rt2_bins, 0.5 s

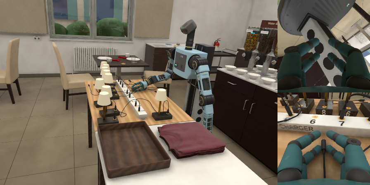R 473 -151 828, 93 15 -33, 16 -99 0, 10, tips 18 -13 131, 19 13 131, -19 12 131, -19 -12 131. L -26 224 473, -10 -77 -63, 66 -53 53, 17, tips 19 17 131, 19 -17 131, -19 -16 131, -19 17 131. Base. Camera 966 1540 1465, -29 -89 -36, -96 28 7

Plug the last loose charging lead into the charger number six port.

0 128 128 127 128 128 128 222 128 128 128 128 128 128 128 131 128 128 125 129 128 128 128 128 128 128 215 128 128 128 128 128 128 128 128 128 128 128 128 128 128 128
